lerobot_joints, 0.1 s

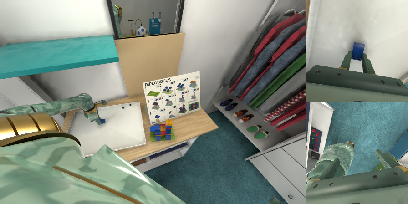R joints -15 -2 19 118 141 124 119, 246 -329 -4, 0 0 -100, 0 -100 0, 110. L joints -33 67 11 93 89 -74 -13, 252 565 32, 1 0 -100, -54 -84 -1, 30. Torso joints 409. Base. Head 31 47. Camera 111 42 646, 58 35 -73, 51 -86 0
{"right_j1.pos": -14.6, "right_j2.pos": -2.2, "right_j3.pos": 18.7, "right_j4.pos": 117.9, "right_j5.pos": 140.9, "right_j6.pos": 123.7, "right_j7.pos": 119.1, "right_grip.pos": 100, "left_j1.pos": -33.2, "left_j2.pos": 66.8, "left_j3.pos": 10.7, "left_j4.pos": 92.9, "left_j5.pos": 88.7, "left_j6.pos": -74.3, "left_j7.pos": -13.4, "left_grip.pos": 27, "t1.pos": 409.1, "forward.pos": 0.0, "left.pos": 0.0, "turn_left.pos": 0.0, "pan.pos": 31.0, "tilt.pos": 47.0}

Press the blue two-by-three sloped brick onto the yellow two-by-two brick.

{"right_j1.pos": -14.5, "right_j2.pos": -2.2, "right_j3.pos": 18.7, "right_j4.pos": 117.8, "right_j5.pos": 140.9, "right_j6.pos": 123.7, "right_j7.pos": 119.1, "right_grip.pos": 100, "left_j1.pos": -29.1, "left_j2.pos": 69.8, "left_j3.pos": 6.6, "left_j4.pos": 97.9, "left_j5.pos": 89.2, "left_j6.pos": -77.0, "left_j7.pos": -7.1, "left_grip.pos": 0, "t1.pos": 409.1, "forward.pos": 0.1, "left.pos": -0.1, "turn_left.pos": 0.0, "pan.pos": 30.8, "tilt.pos": 47.0}
